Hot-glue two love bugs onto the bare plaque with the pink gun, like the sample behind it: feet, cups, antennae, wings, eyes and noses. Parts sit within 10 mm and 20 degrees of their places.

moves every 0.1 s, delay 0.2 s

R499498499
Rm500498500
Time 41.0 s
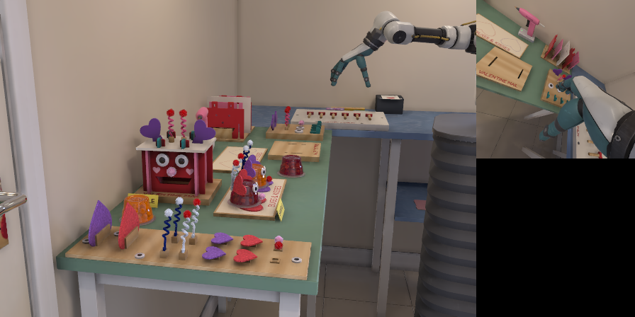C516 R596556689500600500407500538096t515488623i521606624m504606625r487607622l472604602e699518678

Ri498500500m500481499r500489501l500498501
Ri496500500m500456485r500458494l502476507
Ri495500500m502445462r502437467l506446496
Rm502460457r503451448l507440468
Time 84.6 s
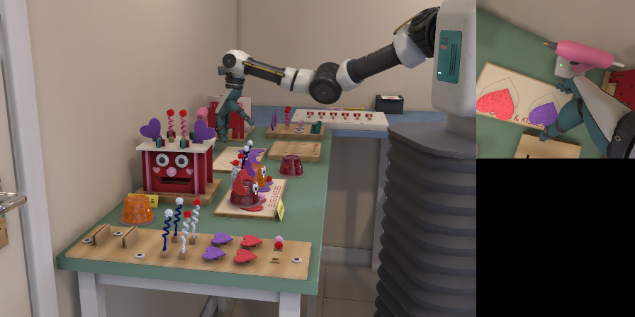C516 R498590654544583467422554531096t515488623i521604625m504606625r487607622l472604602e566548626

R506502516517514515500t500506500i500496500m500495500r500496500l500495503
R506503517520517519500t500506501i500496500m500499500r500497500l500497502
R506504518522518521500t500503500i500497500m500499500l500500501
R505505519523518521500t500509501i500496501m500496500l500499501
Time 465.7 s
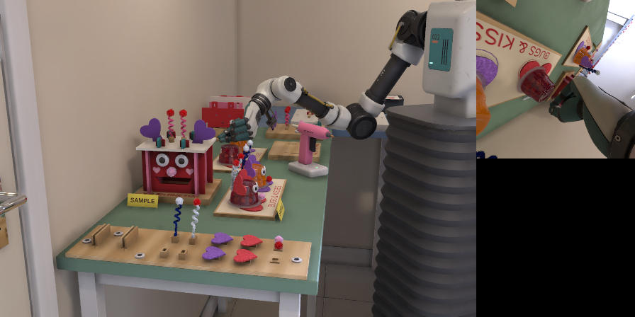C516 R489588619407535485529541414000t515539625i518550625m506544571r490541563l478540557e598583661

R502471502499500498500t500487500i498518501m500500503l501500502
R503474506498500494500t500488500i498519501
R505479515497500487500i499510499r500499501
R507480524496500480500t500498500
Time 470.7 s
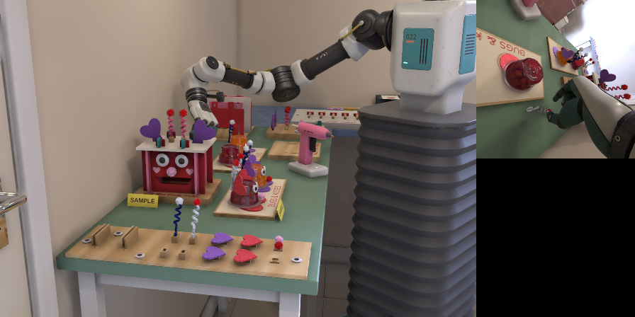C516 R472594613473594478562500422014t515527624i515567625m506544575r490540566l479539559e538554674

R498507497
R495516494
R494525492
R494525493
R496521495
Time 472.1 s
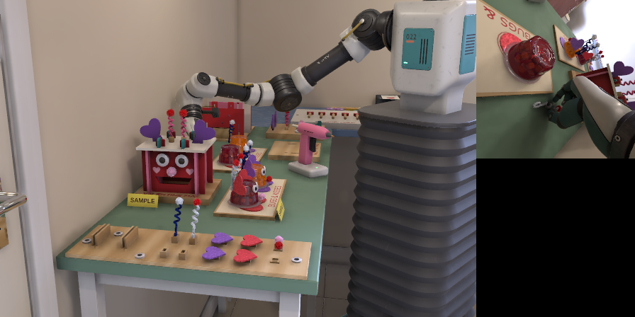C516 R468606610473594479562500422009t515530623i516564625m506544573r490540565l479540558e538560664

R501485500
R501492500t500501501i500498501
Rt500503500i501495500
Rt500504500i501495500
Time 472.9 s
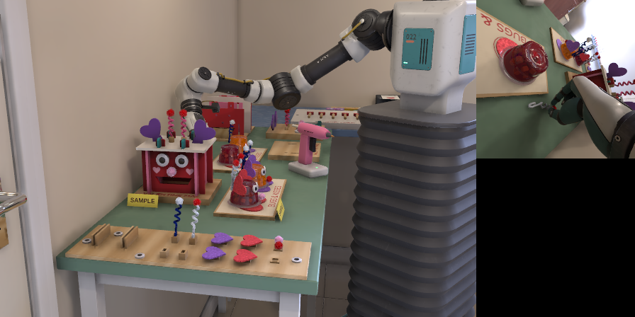C516 R468602610473594479562500422000t515537624i516555626m506544574r490540566l478539560e537559665

Rt500489500i499512499
hold
hold
hold
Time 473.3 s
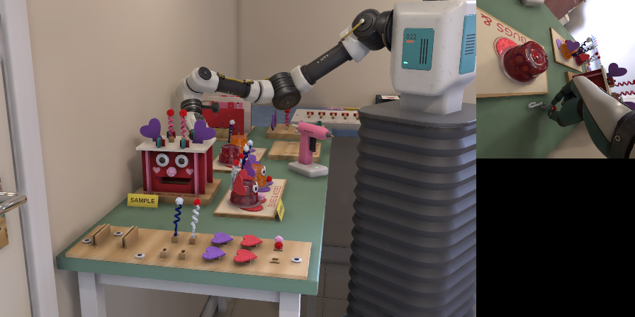C516 R468602610473594479562500422007t515530624i516561625m506544574r490540566l478539560e537559665

hold
hold
R501502500
R501505500
R502507500
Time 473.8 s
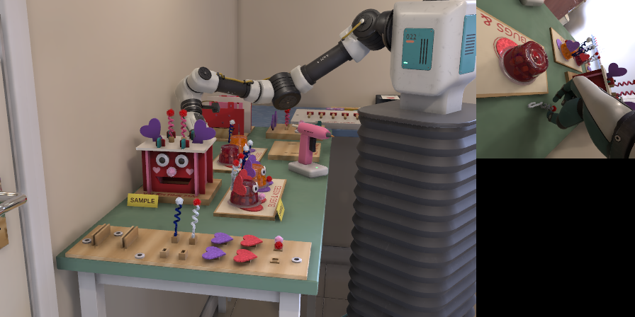C516 R468603610473594479562500422012t515527624i515566625m506544574r490540566l478539560e538559665

R502506500
R502506500
R501504500
R501502500
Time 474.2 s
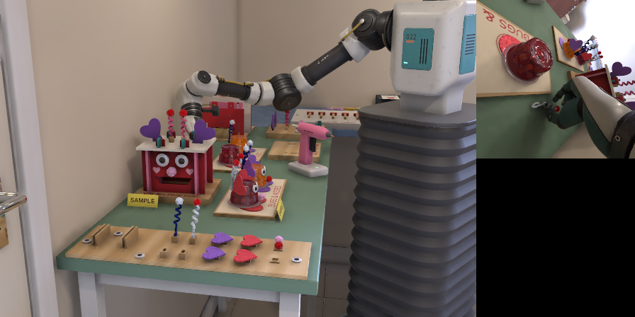C516 R468606610473594479562500422012t515527624i515566625m506544574r490540566l478539560e538560664

hold
hold
Rt500505500i500497500
hold
Ri500496500
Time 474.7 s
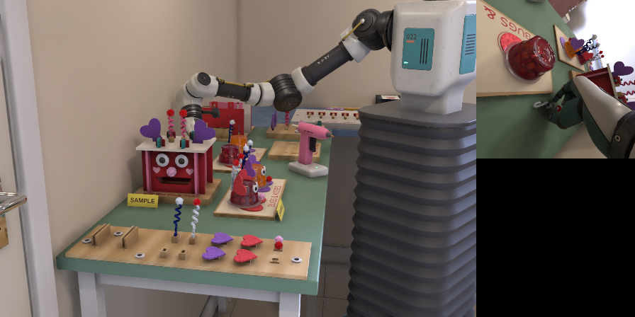C516 R468607610473594479562500422012t515528624i515566625m506544574r490540566l478539560e538560664

Rt500504500i500496500
Rt500504500i500495500
Rt500504500i500495500
Rt500504500i501494500
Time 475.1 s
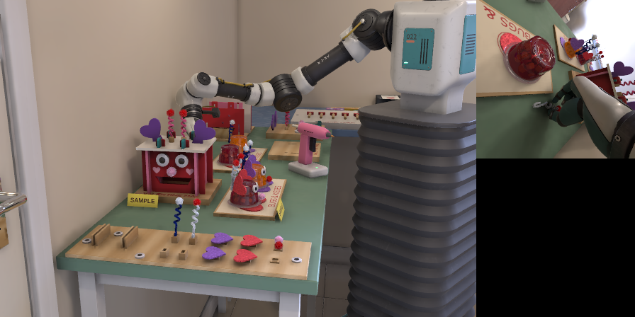C516 R469606610473594478562500422005t515534624i515563626m506544574r490540566l478539560e538560663

Rt500504500i501493500
Rt501502499i501495498
Rt501506498i502491497m500500499r500500498l500501498
Rt501511496i502487495m500500497r500500497l501500497
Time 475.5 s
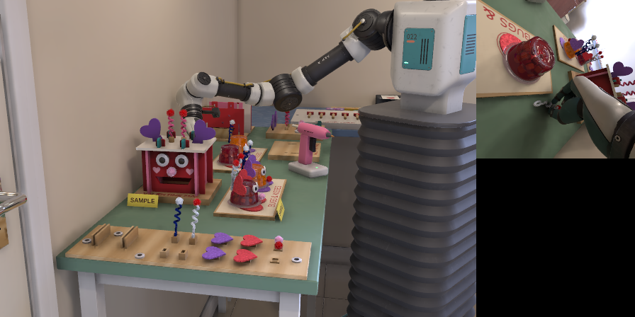C516 R469606609473594478562499422001t515536625i515560627m506544574r490540566l478539560e538560663

Rt501512496i502486495r500500497l501501497
Rt501512496m500500497r500500497l501501497
Rm500500497r500500497
Rm500500497r500500497l500500498
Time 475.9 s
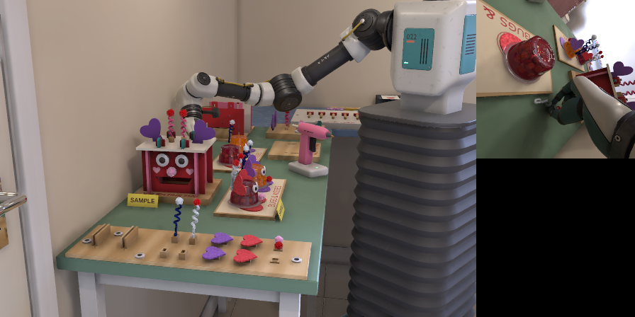C516 R468606609473594478562500422000t516537624i516559626m506544571r490540562l479540556e538560663

Rm500500497r500500497l500500498
hold
Rm500500497r500501497l500501498
hold
Rm500500497l500501498
R501495501m500500497r499501499
R501487501
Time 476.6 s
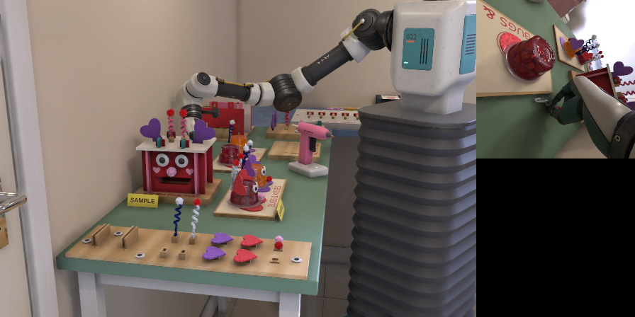C516 R468606609473594478562500422000t516538624i516559625m506544566r490541557l478541552e538560663

R501480500t500508497i502489496m500501498r500501499l500501499
R502477499t499504499i501493498m500501499r500501499
R502482499t499503499i501495498m500500501r500501500l500500501
Ri501495499m500499502r500500502l501499502
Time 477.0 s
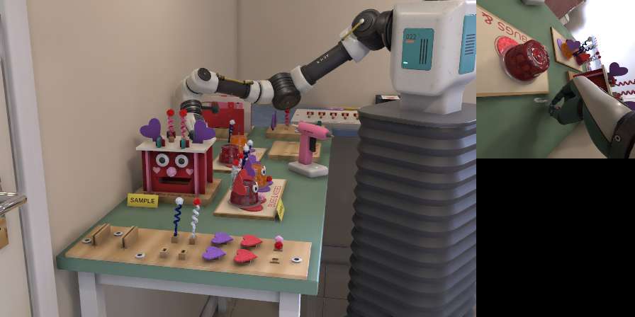C516 R468602610473594479562500422000t516538624i516558625m507545563r490542556l478542551e538559665

Rm500499503
hold
hold
R499494509501508501500
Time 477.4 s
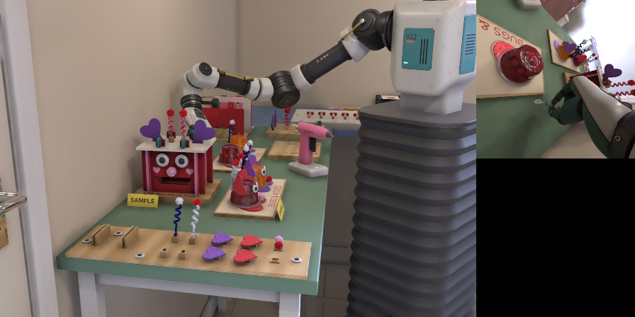C516 R468599610473594479562500422000t515537624i516558626m507544565r490542558l479541553e537558666

R497490517502517502500
R496486525503528501500
R499486526503535500500
R501489524504539498500
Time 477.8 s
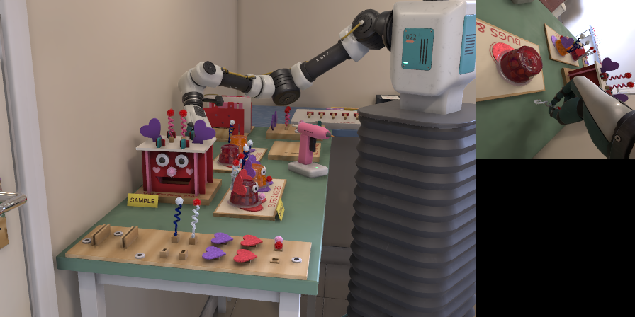C516 R467597614469594484551502414000t515537624i516558626m507544566r490542558l479541553e538556671

R503493520503540496500
R503498516501540495500t500506498i501494498
R502501514500540495500
R502503511498540497500t500505499
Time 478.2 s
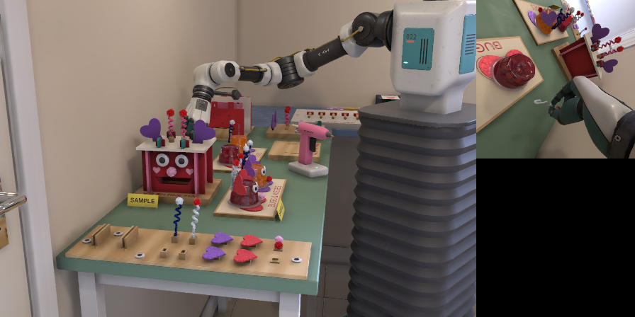C516 R467594624470595505503506400000t515537624i516558626m507544566r490542558l479541553e543546689

R502503509497540498500
R503502507496540501500
R502502507496540503500t501507498i501493498
R502501507499540505500t501509497i501492497m500500499r500500499l500500499
